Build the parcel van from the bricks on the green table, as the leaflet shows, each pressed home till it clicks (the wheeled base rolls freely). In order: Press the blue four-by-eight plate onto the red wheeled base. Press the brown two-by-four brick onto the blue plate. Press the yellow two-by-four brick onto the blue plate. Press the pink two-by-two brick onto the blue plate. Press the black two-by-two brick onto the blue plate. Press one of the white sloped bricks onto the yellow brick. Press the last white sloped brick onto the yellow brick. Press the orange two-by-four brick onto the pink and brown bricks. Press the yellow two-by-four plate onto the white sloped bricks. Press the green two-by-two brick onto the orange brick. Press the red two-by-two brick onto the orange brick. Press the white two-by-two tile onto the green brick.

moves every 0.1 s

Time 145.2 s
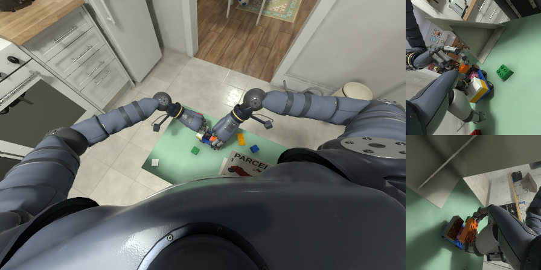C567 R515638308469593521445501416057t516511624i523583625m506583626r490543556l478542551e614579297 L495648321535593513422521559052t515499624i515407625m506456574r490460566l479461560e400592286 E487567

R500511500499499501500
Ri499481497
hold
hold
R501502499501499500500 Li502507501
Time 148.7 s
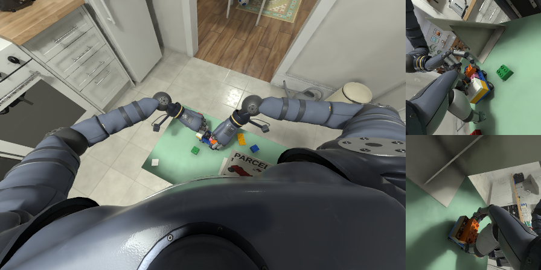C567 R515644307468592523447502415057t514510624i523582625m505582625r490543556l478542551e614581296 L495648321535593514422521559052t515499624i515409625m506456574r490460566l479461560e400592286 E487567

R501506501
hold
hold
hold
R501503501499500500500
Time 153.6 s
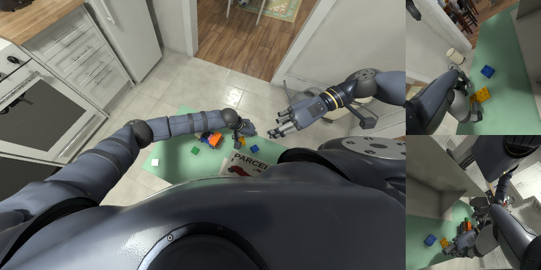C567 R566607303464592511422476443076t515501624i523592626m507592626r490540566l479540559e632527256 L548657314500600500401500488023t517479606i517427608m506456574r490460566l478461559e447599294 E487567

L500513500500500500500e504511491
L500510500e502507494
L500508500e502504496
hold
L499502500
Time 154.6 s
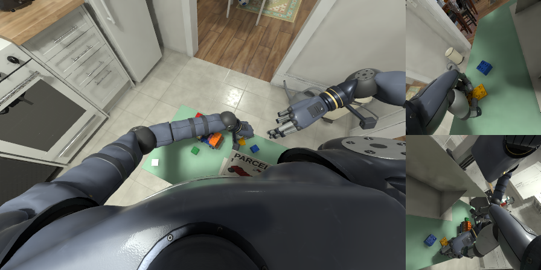C567 R566607303464592511422476443076t515501624i523592626m507592626r490540566l479540559e632527256 L548662314500600500401500488008t517470607i518437608m506456574r490460566l478461559e448602291 E487567

Lt500499500i500501499
L500500500t500504498i501504497m500500499r500500499l501500499
Lt500501498i502508496m500500497r500500497l501500497
Lt500499497
Lt500499499i500502500m500500497r500500497l501500497
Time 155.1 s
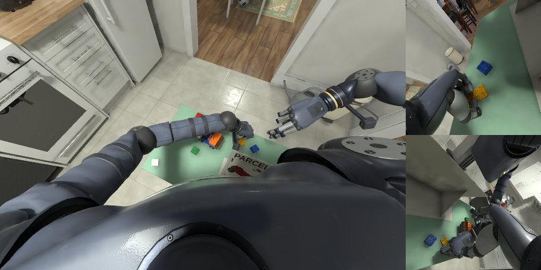C567 R566607303464592511422476443076t515501624i523592626m507592626r490540566l479540559e632527256 L548662314500600500401500488009t517472606i519440607m506456572r490460563l479461557e448602291 E487567

Lt500496498i500505499m500500497r500500497l501499497
Lm500500497
Lt500498499m500500497r500500497l500500498
Lm500500497r500499497l500500498
Lt500499499i501503499m500500499r500500499l500500499
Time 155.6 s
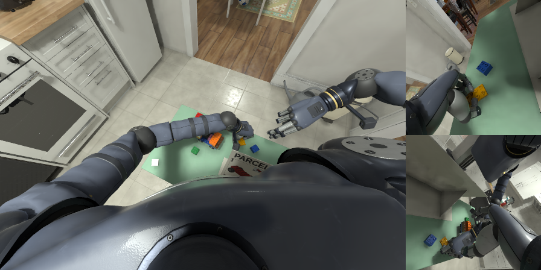C567 R566607303464592511422476443076t515501624i523592626m507592626r490540566l479540559e632527256 L548662314500600500401500488008t518471606i518439608m506456567r490460559l479460553e448602291 E487567

Lt500499500i500499500m500500502r500500502l500500501
Lt500501500i500498500r500500502
Lt499503501i499497500
Lt499505500i499495500
Lt499510500i499489499m500500503r500500502l500500502
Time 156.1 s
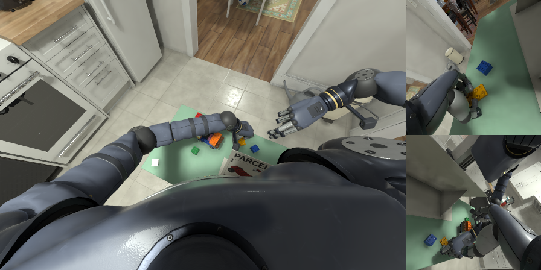C567 R566607303464592511422476443076t515501624i523592626m507592626r490540566l479540559e632527256 L548662314500600500401500488012t517474607i518436608m506456569r490460561l479460554e448602291 E487567

Lt500506499m500500504
Lm500500504r500501503
Lr500500502l500500502
Lr500500502
L500497500m500500501r500500502l500500502
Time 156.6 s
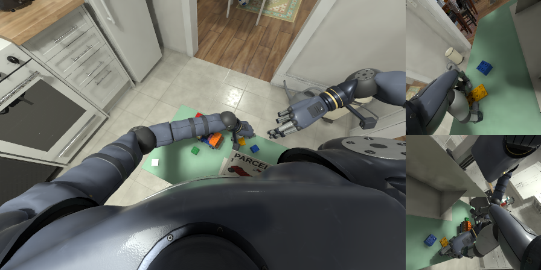C567 R566607303464592511422476443076t515501624i523592626m507592626r490540566l479540559e632527256 L548662314500600500401500488023t517480606i517427608m506456573r491460564l478461557e448602291 E487567

L500490500
L500484500
L500480500l501500501
L499483500
hold
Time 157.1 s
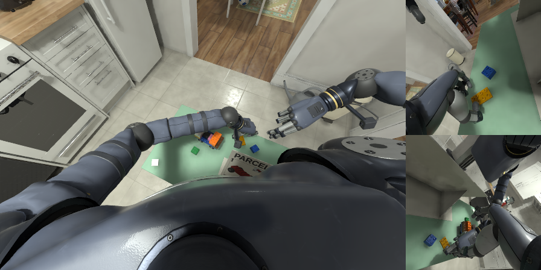C567 R566607303464592511422476443076t515501624i523592626m507592626r490540566l479540559e632527256 L548654314500600500401500488023t517480606i517427608m506457574r491460566l479461559e447600293 E487567

hold
hold
L500507499500498500500
L500514498500497500500
L500516498
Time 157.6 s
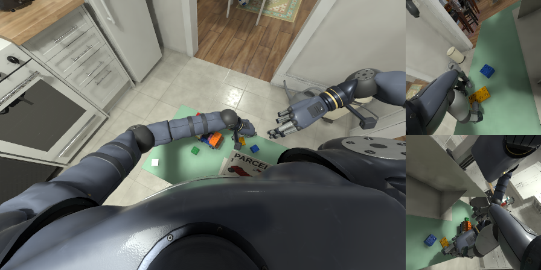C567 R566607303464592511422476443076t515501624i523592626m507592626r490540566l479540559e632527256 L548658313500600499401500485023t517480606i517427608m506457574r491460566l479461559e447602292 E487567

L500513499501499500500
L500511500
L499509500
L500504500
L500501500
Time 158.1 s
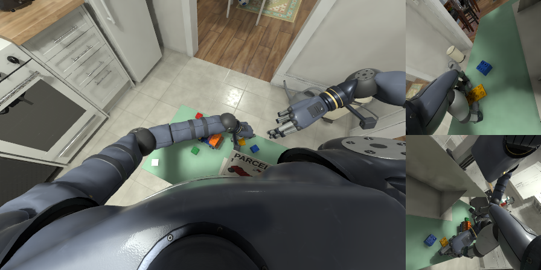C567 R566607303464592511422476443076t515501624i523592626m507592626r490540566l479540559e632527256 L548662313500600500401500484023t517480606i517427608m506457574r491460566l479461559e448603290 E487567

hold
Lt500497500i500504500
Lt500489500i501512500
Lt500488500i501512500
Li501511500
Lt500498500i500501499
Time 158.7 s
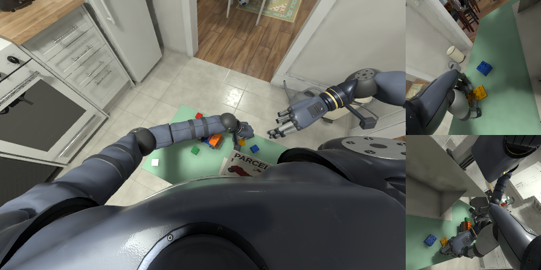C567 R566607303464592511422476443076t515501624i523592626m507592626r490540566l479540559e632527256 L548662313500600500401500484012t517473608i517436609m506457574r491460566l479461559e448603290 E487567

Lt500501498i501504497m500500499r499499499l500500499
Lt500498497i501507496m500500497r500500497l500500497
Lt501493497i502511496r500500497
Lt501498501i500501502m500500501r500500502l500501502
Lt501498500i500501500r500499502l500500502
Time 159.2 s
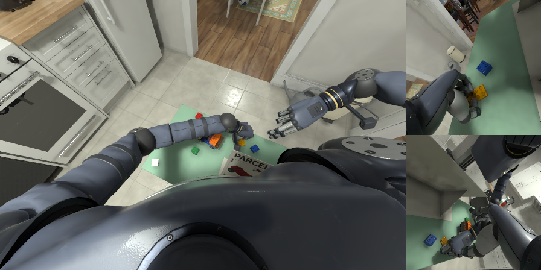C567 R566607303464593511422476443076t515501624i523592626m507592626r490540566l479540559e632527256 L548662313500600500401500484008t517471607i518439608m507457573r490460565l479461558e448603290 E487567

Lt501495498i501504498m500500499r500499499l500500499
Lt501492496i501508496m500500497r500500497
Lt501493496r500500497
L500500500m500500497r500500497l501499498
L500493500m500500497l501499498
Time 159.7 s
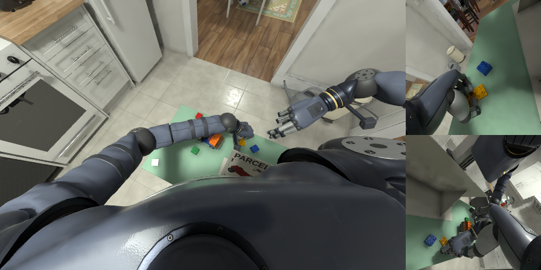C567 R566607303464592511422476443076t515501624i523592626m507592626r490540566l479540559e632527256 L548662313500600500401500484007t517470607i518438608m507457569r490460561l479460556e448603290 E487567

L498483500m500500497r500500497l501499498
L493473501500503500500i502509495m500500497r500500497l500500498
L486467501500506500500
L476465502500510500500m500500497r499499498l500500498
R498500500t500499501i500501500m500501500 L468465502499514500500
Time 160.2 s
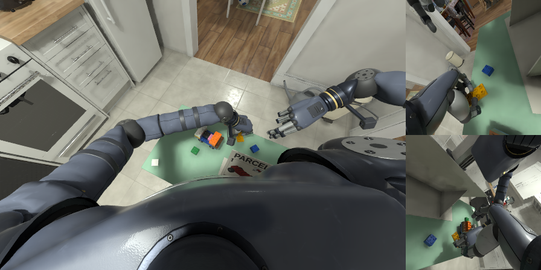C567 R566607303464592511422476443076t515501624i523592626m507592626r490540566l479540559e632527256 L540646314500600501400500495007t518470607i518438608m507456565r490459558l479460552e441598295 E487567

R490503500502498500500 L463468503499517500500
R481506500505496501500t500499500 L461471503499518500500t499495497m500499499r500499499l500499499
R470511501507494503500m500501500 L460475503499518501500
R463515501509493503500 L460479503499517501500
R458518501510492503500 L460483503499517500500m500499499r500499499e473484503
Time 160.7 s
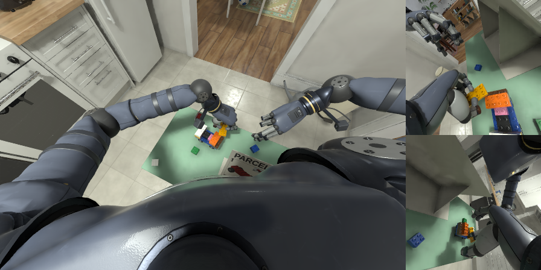C567 R551613304459589518428481433078t515500624i523593626m507593626r490540566l479540559e633533263 L519632316500600501404500527008t518470607i518438608m507456563r490458557l478459551e424589299 E487567

R455519501511491503500 L460487503499518500500
R455521501511491503500 L460493504499518500500
R456522502512492503500 L463500503499517500500
R457524501512493503500 L472511502499513500500
R459525501511493502500 L482521501500508501500
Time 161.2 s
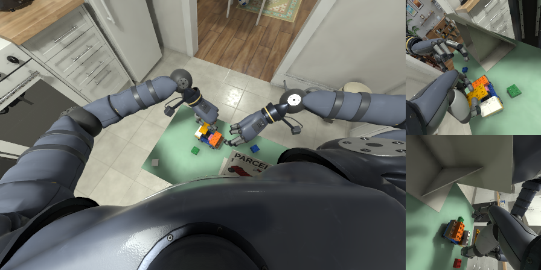C567 R527625305451582530441494420078t515500624i523593626m507593626r490540566l479540559e630555280 L501632317501600500415501553008t518470607i518438608m507455563r490458556l478459551e413585298 E487567

R466527501509494501500 L491522501
R475528500507495501500 L497517501
R486524500 L500510500
R494517500502499500500
R499509499
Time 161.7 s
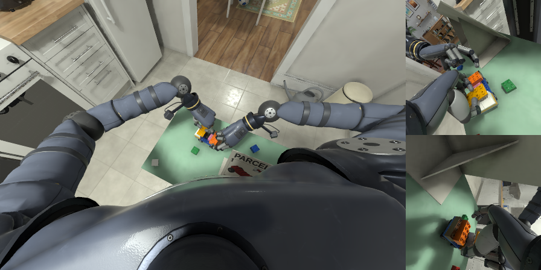C567 R517637306448579534446501416078t515500624i523593626m507593626r490540566l479540559e623570288 L500639317500600500416500554008t518470607i518438608m507455563r490458556l478459551e413588296 E487567

hold
hold
hold
R500508501
R500517502
R500522501499500501500
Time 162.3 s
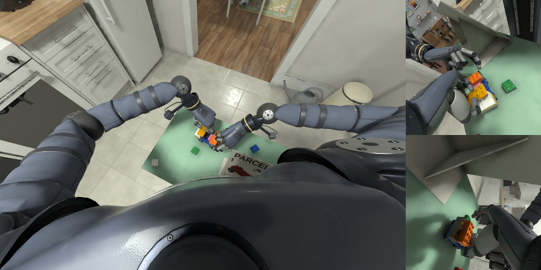C567 R517641306449579534446501416078t515500624i523593626m507593626r490540566l479540559e622572288 L500639317500600500416500554008t518470607i518438608m507455563r490458556l478459551e413588296 E487567

R500521500
R500518500500500500500
R500513499
R500507499
hold
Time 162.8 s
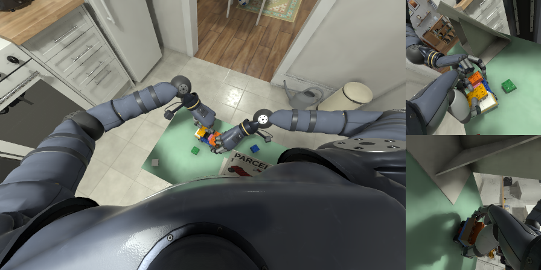C567 R517649306448579533446500416078t515500624i523593626m507593626r490540566l479540559e621577288 L500639317500600500416500554008t518470607i518438608m507455563r490458556l478459551e413588296 E487567

hold
Rt500504500i500498500m500496500
Rt500512500i500490500m500488500
Rt500512500i500490500 Lt498495497i502510494
Rt500504500i500491500m500495500
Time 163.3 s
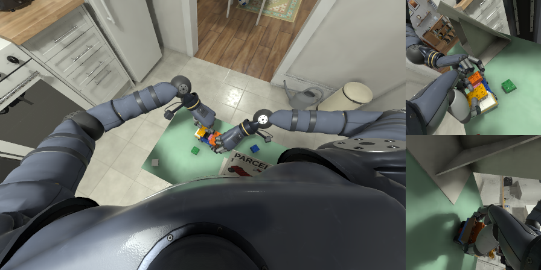C567 R517649306448579533446500416061t515509624i523584626m507584626r490540566l479540559e621577288 L500639317500600500416500554008t518470607i518438608m507455563r490458556l478459551e413588296 E487567

Rt500499500i500501500
Rt500508500i500499500m500496499r500500499
Rt501517499i500496500m499493499r500500497l500500497
Rt501522498i499491499m499490498
Rt501520498r500500497
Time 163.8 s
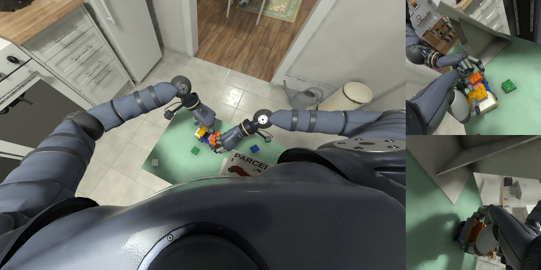C567 R517649306448579533446500416059t515510625i523584626m506584625r490540563l479540557e621577288 L500639317500600500416500554008t516470607i518439607m507455563r490458556l478459551e413588296 E487567

Rt501520498i499489499m500487498r500500497l501500498
Rt501521497m500488498l501501498
Rr500500497l500501498
hold
Rr500501497l500500498
L501501500501498500500
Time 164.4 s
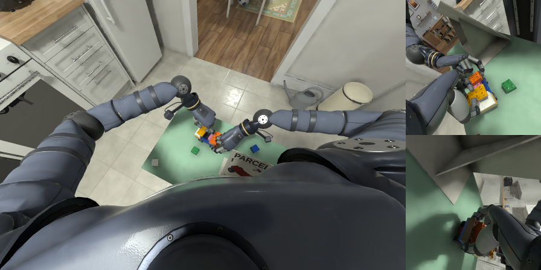C567 R517649306448579533446500416058t515510624i523583625m506583625r490540558l479541553e621577288 L500639317500600500416499554008t516470607i518439607m507455563r490458556l478459551e413588296 E487567

Rr500501498l500501498 L502502500502497500500
L501502500503497500500
L501503500503497500500
Rr499501499l500500499 L501504500
L500505500
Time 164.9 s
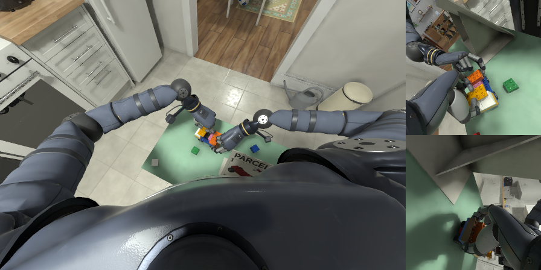C567 R517649306448579533446500416058t515510624i523583625m506583625r490541557l478542551e621577288 L501640318500600504413497550008t516470607i518439607m507455563r490458556l478459551e412588295 E487567

L500505500
Rt500521497r500502499 L500504500
L499502500
hold
hold
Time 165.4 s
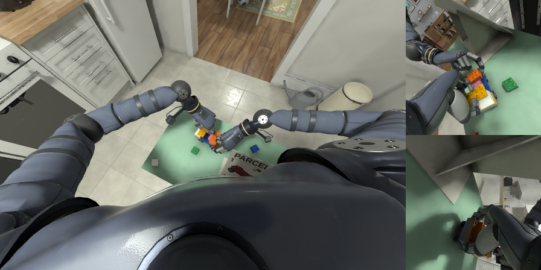C567 R517649306448579533446500416058t515510624i523583625m506583625r490543556l478541551e621577288 L500642318500600504413498550008t516470607i518439607m507455563r490458556l478459551e412589295 E487567

L500500499
hold
L501500499
hold
L501500500
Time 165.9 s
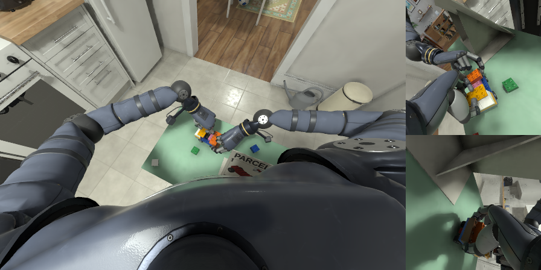C567 R518649306448579533446500416058t515510624i523583625m506584625r490543556l478541551e621577288 L501642318500600504413497550008t516470607i518439607m507455563r490458556l478459551e412589295 E487567

Lt501494496i502509495
L501500501
L500500501
hold
L499501500
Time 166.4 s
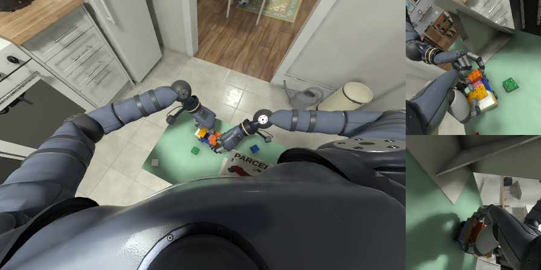C567 R517649306448579533446500416058t515510624i523584625m506583625r490543556l478541551e621577288 L501642318500600504413497550008t517470607i519439607m507455563r490458556l478459551e412589295 E487567

L499502499
L499503499498500498500
L499505500496500495500
L499506501496500494500
L498507501496500493500
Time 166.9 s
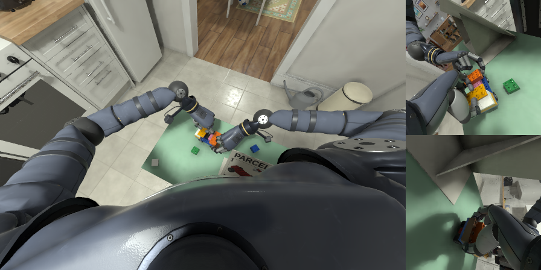C567 R518649306448579533446500416058t515510624i523583625m506583625r490543556l478541551e621577288 L501643318506600500413506550008t517470606i519438608m507455563r490458556l478459551e411591293 E487567

L498507500496500493500
L498507500496500494500
L499506501496500494500
L499506500496500495500
L499506500497500497500
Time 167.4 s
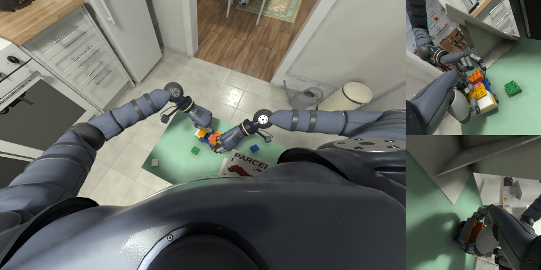C567 R518649306448579534446500416058t515510624i523583625m506583625r490543556l478541551e621577288 L500643318517598493415518549008t517468605i519437608m507455563r490458556l478459551e410594291 E487567

L500505500t501497499i501511494
L501503499502500504500
L502501499506500510500e501488509
L502500499506500511500
L502499499505500508500
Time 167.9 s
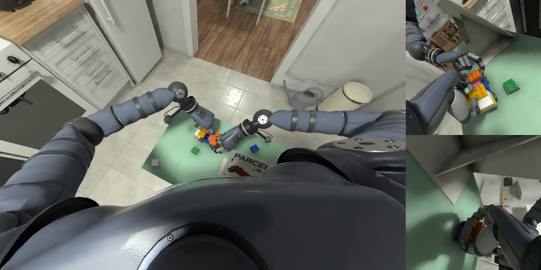C567 R517649306448579533446500416058t515510624i523583625m506583625r490543556l478541551e621577288 L500643318505600500413504550008t517469606i519438607m507455563r490458556l478459551e411591293 E487567

L501499500503500504500i501509495
L500499500t501497498i501508496
Lt501498498i501507496
Lt501497498i501508496
Rt500516499i500493500m500491499 Lt501497499i501506497
R500500500t500505500i500498500m500497500 Lt500499499i500502499
Rt500499500i500501500m500501500 Lt500501500i500499500
Rt500498500i500502500m500502500 Lt500502500i500498500
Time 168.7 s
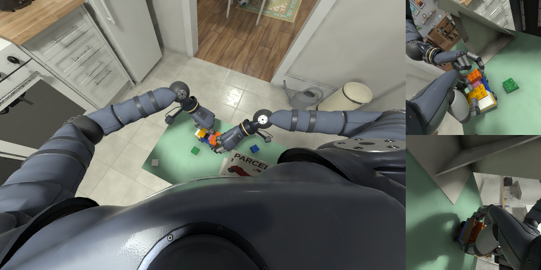C567 R517649306448579533446500416060t515509624i524584625m506584626r490543556l478541551e621577288 L500643318503600502413502550008t516470607i518438608m507455563r490458556l478459551e411590294 E487567

Rt500497500i500503500m500503500 Lt500504501i500496500
Rt500496500i500504500m500504500 Lt500505500i500495500m500500501r500500501
Rt500492500i500508500m500508500r500498504l500500503 Lt500507499i499492500m500501505r500502503l500501504
Rt500494500r500499503l500499503 Lt500505499m500501506r500502506l500501503
Ri500504500r500498507l501498506 Lm500500506r500501504l501503504
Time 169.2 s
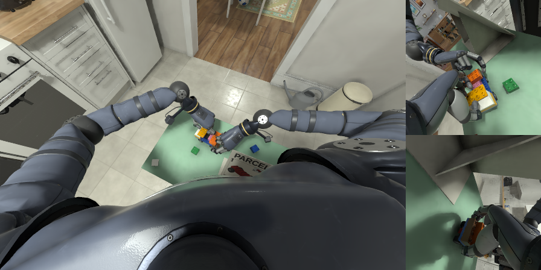C567 R517649306448579533446500416076t515501624i524592626m507592626r490542558l478541553e621577288 L501643318503600502413502550020t516478606i518429608m507456567r490459559l478460554e411590294 E487567

Rr500499504l501499503 Li499499500m500500506r500500503l501501504
R500498500r500500504l500500503 L500498500m500501505r500500502l500501504
R500491500r500500502l500500502 L500490500r500500502
R500481500t500504500i500497500m500496500r500499503l501499503 L498481500501499500500m500500502r500500502l500500502
R499469500t500512500i500489500m500488500l501499502 L490475500503496499500r500500502
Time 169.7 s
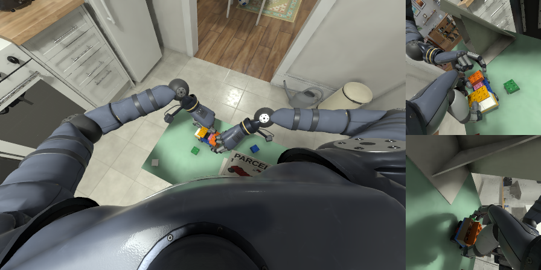C567 R517645306448579533446500416077t515501624i524593626m507593626r490541564l478539558e621575288 L500639318503600502413502549021t516479606i517428608m507457574r490459564l478461559e410588294 E487567

R498461499501498499500t500512500i500489500 L480474501506492499500r500500502
R494461498502494495500t500511500i500489500m500489500r500500501 L470481501508488498500r500500502
R490466497503489490500t500502500i500499500m500498500e490497521 L463490501509485496500
R488475498504486488500t500508500i500497500m500495499r500500498l500500499e482504529 L460497501509484496500
R488482499505485488500t500503500i500497500m500498500r500500501l500500501 L459499502508484496500
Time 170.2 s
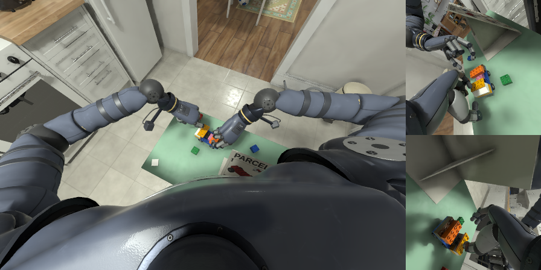C567 R514627305453583530459510409052t515514625i524581626m507580625r490540566l479539559e619571295 L484630319506598518404500528021t516479606i517428608m507456574r490460566l478461559e390585283 E487567

R488488498504485489500t500501500i500498500m500498500r500500501l500500501 L459500503508484495500
R488490497503485489500t501508499i500494499m500494499r500500499l500500499 L458502503507483495500e465492456
R488493497503485489500t500500499i500499500m500499500r500501500l501500500 L458503502506483494500e469490456
R488496498503485490500t500499500m500501500r500500501 L457503503505483494500
R488498498502485490500r500500501l500500501 L456504503504483494500
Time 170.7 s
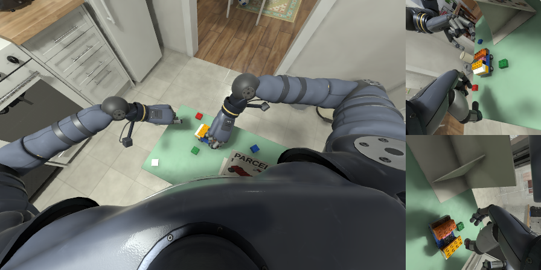C567 R508622304463590524489521403043t515518624i524577626m507576625r490541566l479539560e603576312 L462631322508595531400509497021t516479606i517428608m507456574r490460566l478461559e372580259 E487567

R488499497502484490500 L455504503504483494500
R489501497502484490500 L455505504503482494500
R489502497501484490500 L455505504502482494500
R488504497501484490500 L457506504500484494500
R488505498501484491500 L462506504499486495500
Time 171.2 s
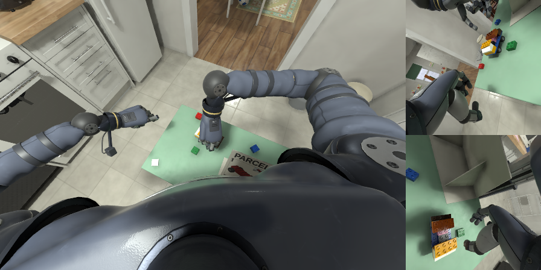C567 R503623302474595517523523405046t515516624i524577626m507577625r490540566l479539560e583577324 L437633324507592537408521466021t516479606i517428608m507456574r490460566l478461559e364572240 E487567

R488507498500484491500 L472504503499489497500
R489509497499483492500 L481503502499492498500
R489511497499483492500 L491502501
R489512497499483492500 L497501500500499500500
R488514497499483492500e463497506
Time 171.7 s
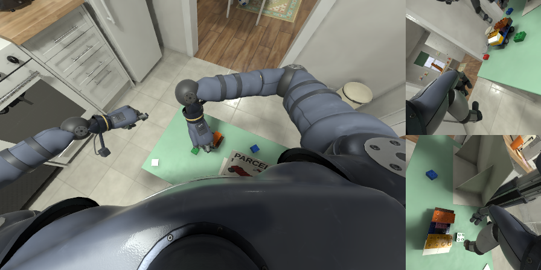C567 R497628300485599509554516417046t515516624i524577626m507577625r490540566l479539560e563579329 L428635325506593537414524455021t516479606i517428608m507456574r490460566l478461559e363569236 E487567

R488517497499483493500e463490507
R488520498498483493500e464494503
R489523498497483493500e465504497
R490527498497484494500e469510493
R491530498498486495500e474512492
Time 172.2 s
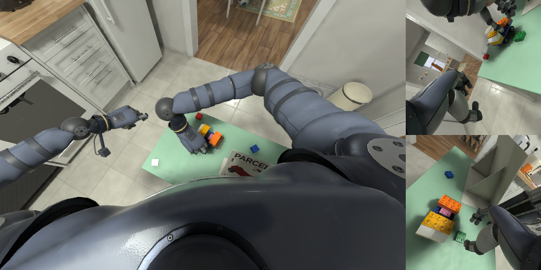C567 R491641299497600502579503439046t515516624i524577626m507577625r490540566l479539560e544579330 L428635325506593537414524455021t516479606i517428608m507456574r490460566l478461559e363569236 E487567

R494526498499491497500e482510493
R497520499500496499500
R500511500500499500500
hold
R500500500500500500500
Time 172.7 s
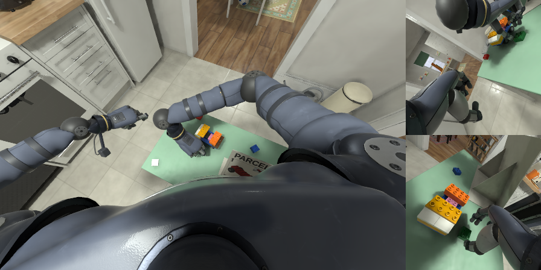C567 R489649299500600500584500446046t515516624i524577626m507577625r490540566l479539560e539583327 L428635325506593537414524455021t516479606i517428608m507456574r490460566l478461559e363569236 E487567

hold
R500501500
R500509500
R499517500
R499518500
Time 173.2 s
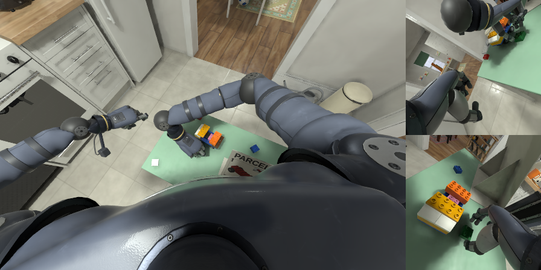C567 R489653299500600500584500446046t515516624i524577626m507577625r490540566l479539560e538584326 L428635325506593537414524455021t516479606i517428608m507456574r490460566l478461559e363569236 E487567

R500514500
R500508500
hold
R500500500500499500500
Rt500505500i500495500m500496500
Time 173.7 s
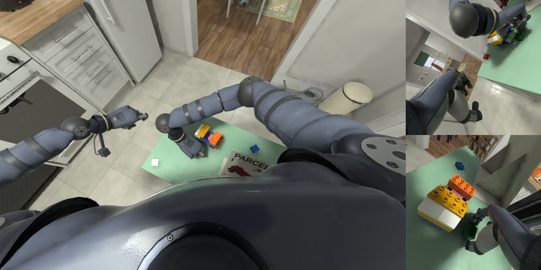C567 R489657299500600500584500446046t515516624i524577626m507577625r490540566l479539560e538586325 L428635325506593537414524455021t516479606i517428608m507456574r490460566l478461559e363569236 E487567

Rt500513500i500487500m500488500
Ri500487500m500488500
Rt500511500i500493500m500489500
Rt501507498i499495498m500497498
Rt502525491i498487495m499490495r500500497l501501498
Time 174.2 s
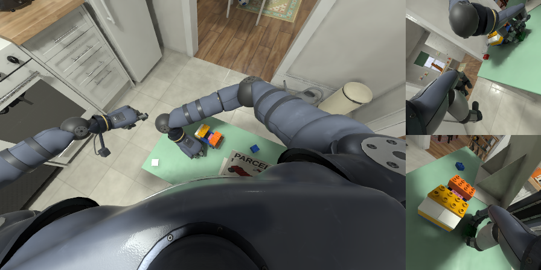C567 R489657299500600500584500446028t515524625i524567626m507567626r490540566l479539560e537586325 L428635325506593537414524455021t516479606i517428608m507456574r490460566l478461559e363569236 E487567

Rt505540482i497479492m499482491l501500497
Rt506544479i497477492m499480491r500500497l501500497
Ri497476491m499479491r500500497l501500497
Rr500500497
Rr500500497l500500498
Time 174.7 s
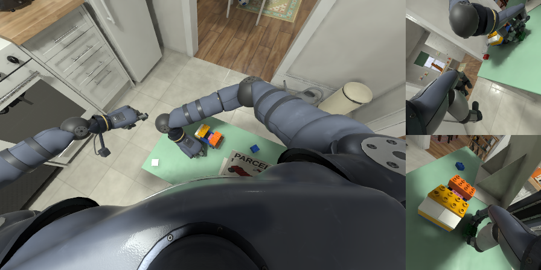C567 R489657299500600500584500446025t515527624i524567625m507567625r490540561l480539556e538586325 L428635325506593537414524455021t516479606i517428608m507456574r490460566l478461559e363569236 E487567

Rr500500497l500500498
hold
R501499500m498478490r500501497l500501498
R501494500
R500490500
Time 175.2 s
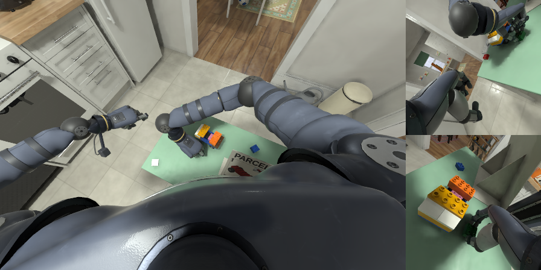C567 R489656299500600500584500446025t515527624i524567625m507567625r491541558l479540553e538586325 L428635325506593537414524455021t516479606i517428608m507456574r490460566l478461559e363569236 E487567

R500492500r499501499l500501499
R500497500
hold
Rr500501499l500501499
Li500499500
Lt501502504i500496506m499500504
Lt501510513i501486515m499497522
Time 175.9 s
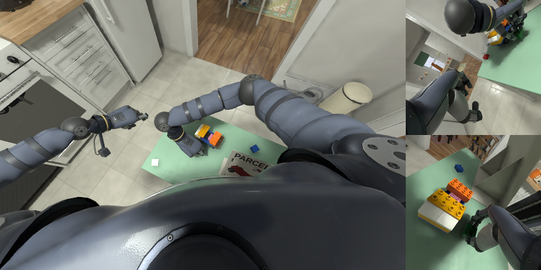C567 R489654299500600500584500446025t515527624i524567625m507567625r490542556l478542551e538585326 L428635325506593537414524455022t516479607i517427609m506456575r490460566l478461559e363569236 E487567

Lt501522517i503475516m498476542
Lt499529512i504475510m500451544
Lt500522504i506483502m499443527
Lt498511500i505492499m502464508
Lt498505499m501481500
